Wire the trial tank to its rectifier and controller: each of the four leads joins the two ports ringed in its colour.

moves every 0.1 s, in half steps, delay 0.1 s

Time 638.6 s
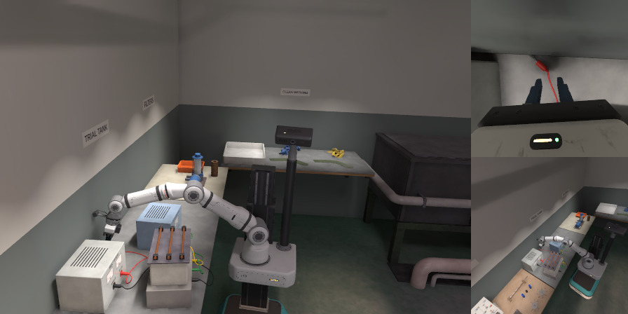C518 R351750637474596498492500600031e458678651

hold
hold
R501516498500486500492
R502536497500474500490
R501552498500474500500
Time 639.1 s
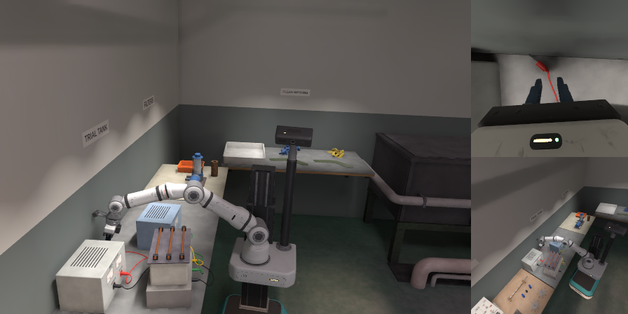C518 R352753637474596496483500599025e457678652

R500552497500482500500
R500542497
R501530498
R500516500
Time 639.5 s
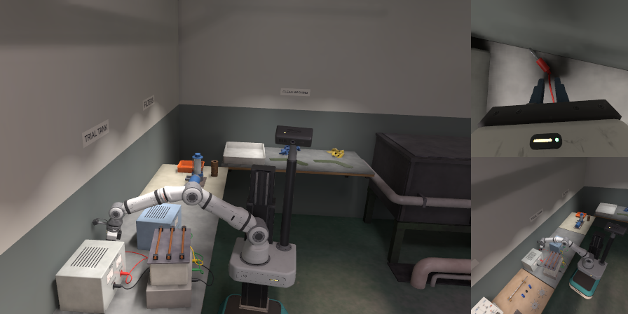C518 R352762637475597494475500597021e456681652

hold
hold
R500502500500500500479
hold
hold
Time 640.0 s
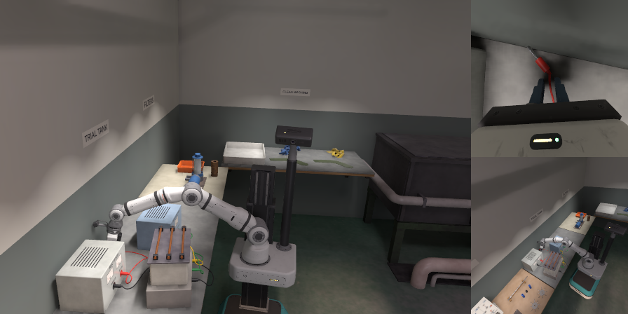C518 R352762636474596493475500597019e456681652

hold
hold
hold
hold
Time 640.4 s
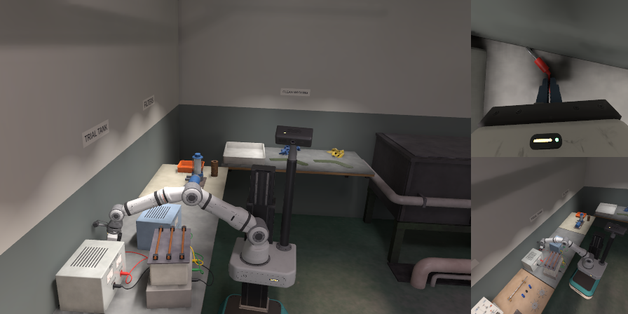C518 R352762636474596493475500597003e456681652

hold
R512494497501506498500
R527490490501512498500
R545488483500518500500
R552494479500522500500
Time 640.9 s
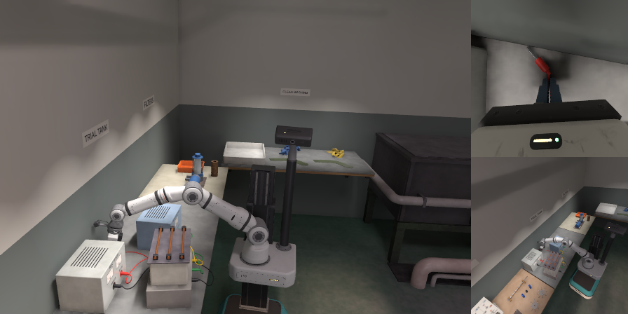C518 R355761635475597495480500598003e459676650

R558498478500524500500
R556500477500524500500
R552500479500522500500
R546502481500518500500
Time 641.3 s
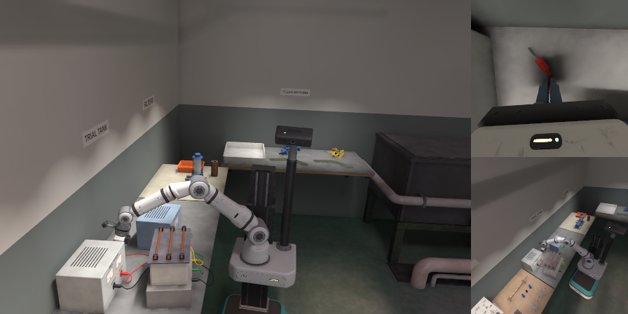C518 R366761631474596499497500600003e467667648

R537504487498514499500
R524506490498508499517
R514504495
R504502498
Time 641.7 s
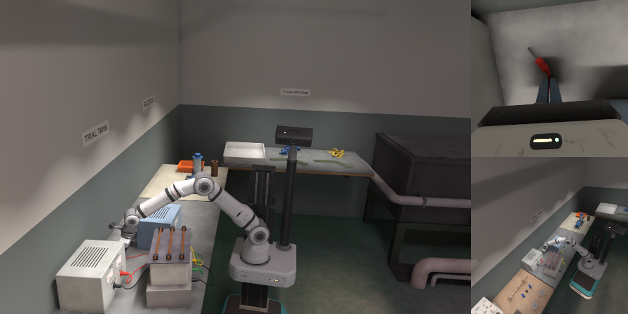C518 R373762628474597501505500600003e470664646

hold
hold
hold
hold
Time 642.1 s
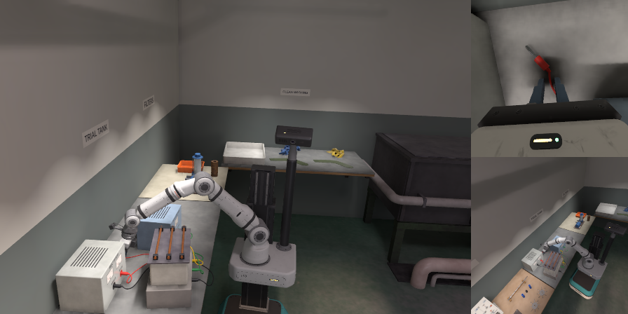C518 R373762628474597501505500600020e470664646

hold
R500482500
R497466500500494500503
R490460497501480498500
R481468496502466497500
R476480495501458496500
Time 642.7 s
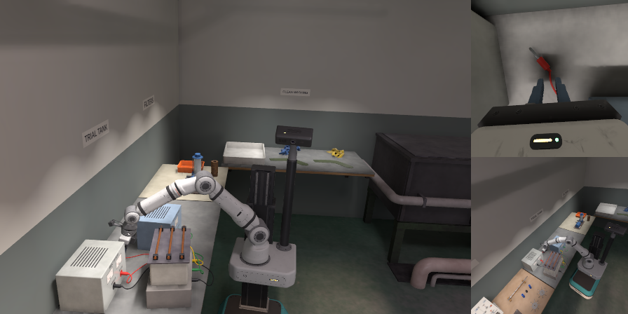C518 R372756628475597499496500600023e470664647

R476484495500454497504
R478488494500454497500
R476488492501456496500
R478490494502458497500
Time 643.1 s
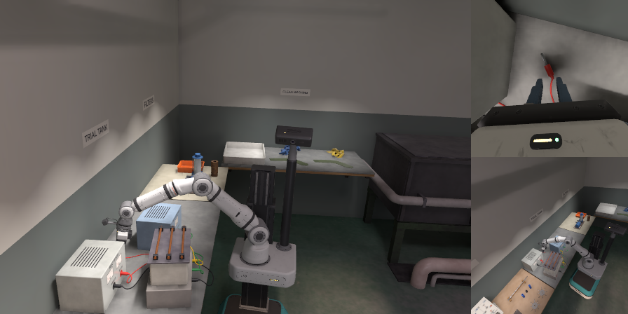C518 R367753627479597492466500594027e466668648

R480492497501464498503
R485494497501472498500
R490494497500482500500
R495498496500490500500
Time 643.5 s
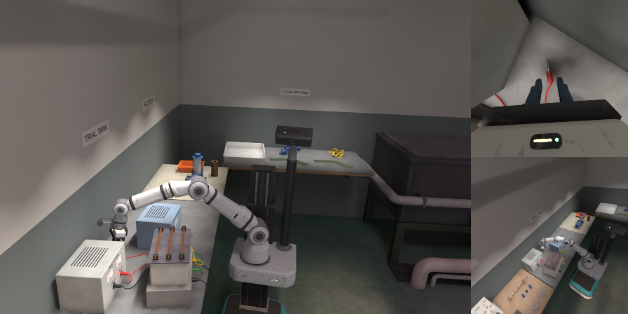C518 R363751626483598488444500583030e463672649

R500498500
hold
hold
hold
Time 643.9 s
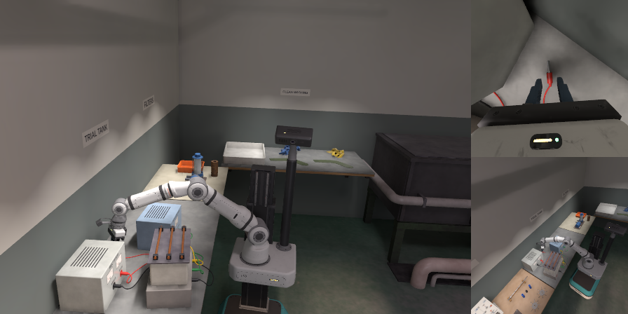C518 R363751626483598488443500582030e463672649

hold
R502520501500502500494
R502538501
R503552502
R503548502
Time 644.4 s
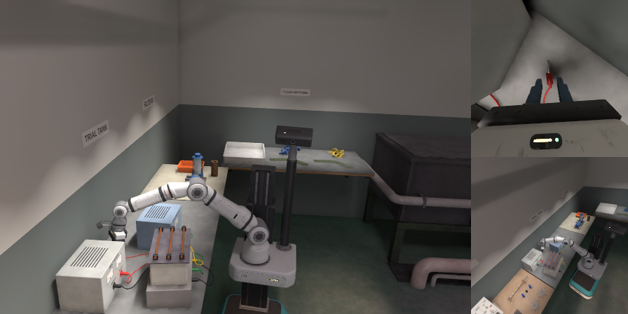C518 R364758626483598488443500582024e462673649

R503538502
R500524500
R500512500
hold
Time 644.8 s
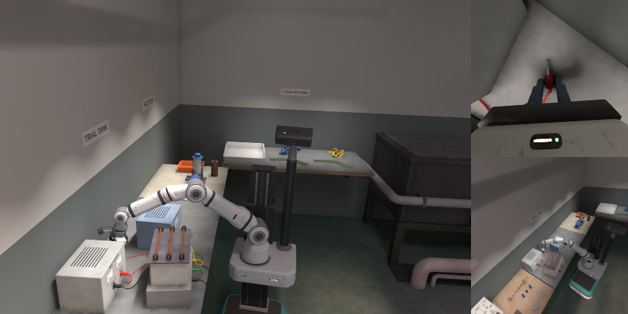C518 R364762626483598488443500582024e461674649

R500504500500500500476
hold
hold
hold
hold
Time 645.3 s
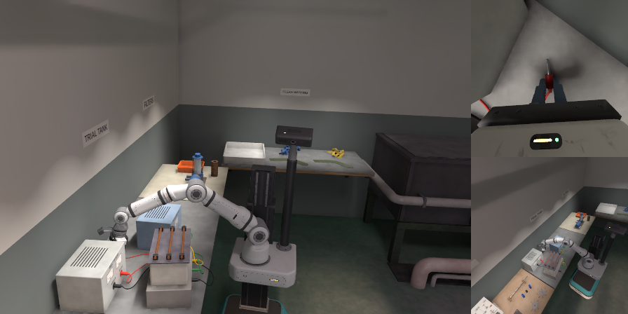C518 R364762626483598488443500582014e461674649

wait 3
R502484501
R507462500500502500500
R524434498
R542418493500504500500
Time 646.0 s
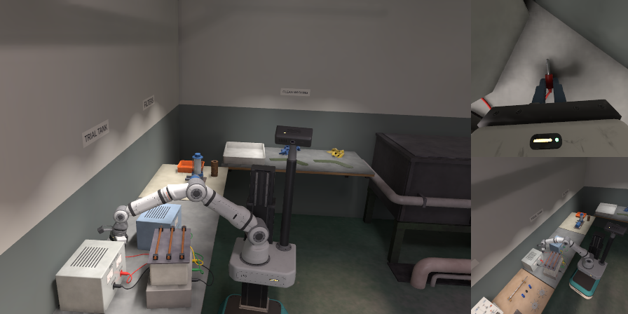C518 R365758626482598488444500583014e464671649

R554410490500506500500
R564408487500506500500
R570416482501506498500
R575422475
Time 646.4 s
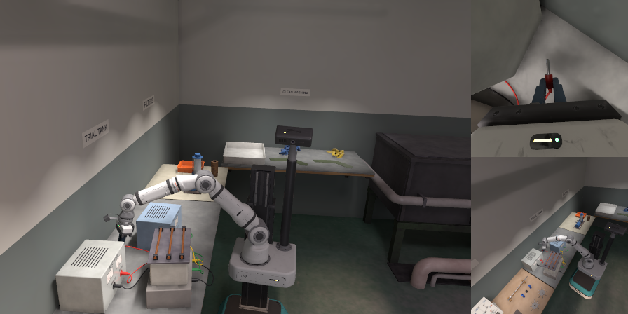C518 R378738624481598489447500585014e477657649

R578434468501504496500
R581442463501502496500
R580452454502500497500
R577458445502500497500
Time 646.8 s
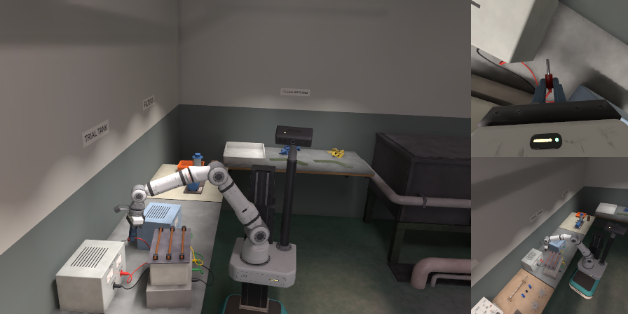C518 R394726616483598490449500586014e491648648

R565468431502500494500
R550476418502500494500
R532488405
R520494398502500497500
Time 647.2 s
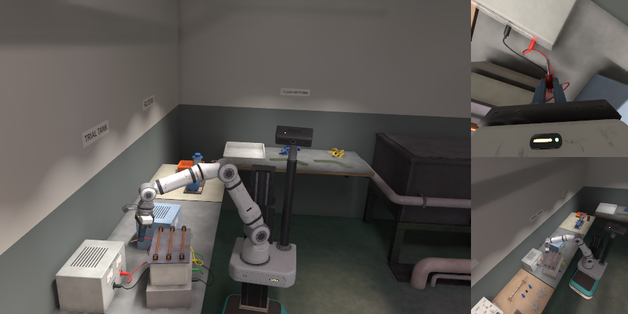C518 R405721600486599492449500586014e497646643

R513500398
R510502398500502497500
R511500399498506499500
R510500401500510497500
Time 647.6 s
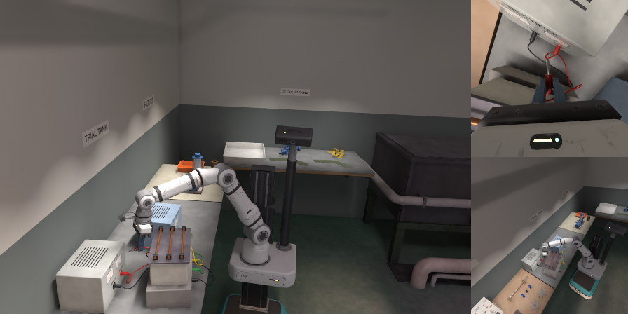C518 R407721580488599493450500587014e493651633

R509502403500514500500
R508502407500518500500
R510500408500518500500
R510500408500520500500
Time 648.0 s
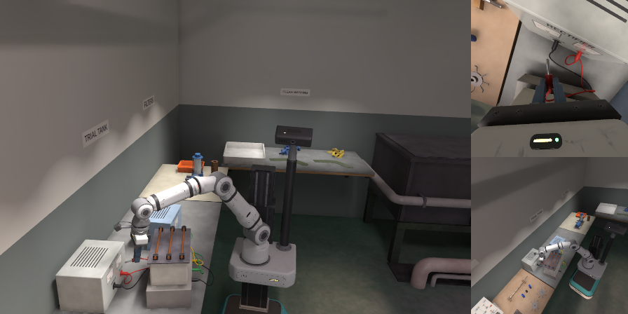C518 R409721563487599495459500591014e489658622

R514502409499522502500
R524502413499528502500
R540502425498536499500
R555502438498542499500
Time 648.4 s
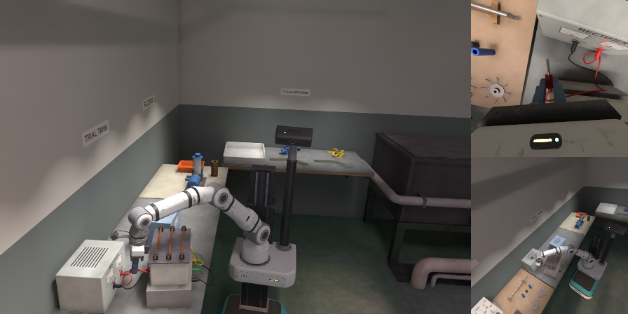C518 R413721545486599497476500597014e488666610

R567500459499546502500
R573498474499548502500
R576500484500550500500
R575502488500548497500
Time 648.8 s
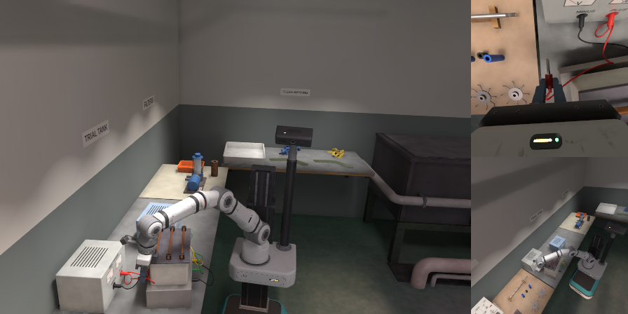C518 R427722537485599501508500600014e495663608

R576502491500546500500
R575502495500542500500
R573502499500538500500
R569502503500534500500
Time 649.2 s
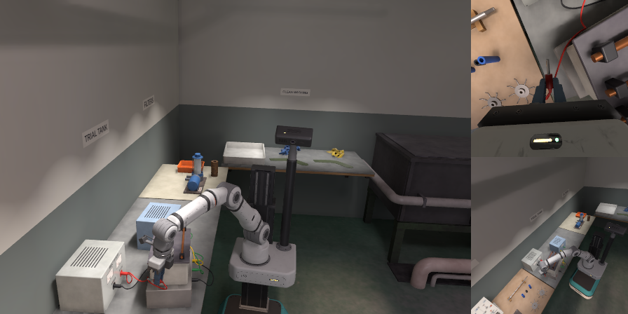C518 R444722535487599506541500591014e503658609

R567502507500532500500
R566502508500530500500
R563504509500528500500
R561502508502526501500
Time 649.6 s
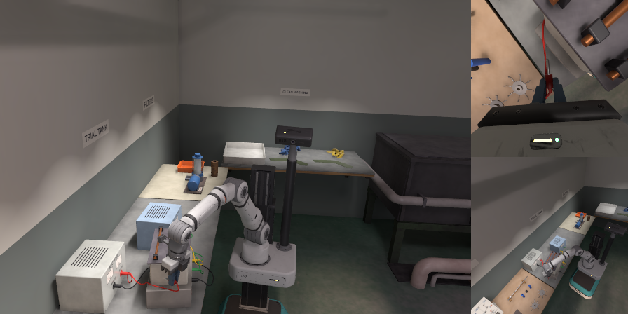C518 R455723536488599508558500582014e510653612

R548500505502520501500
R534500505500514500500
R515502503
R506500502
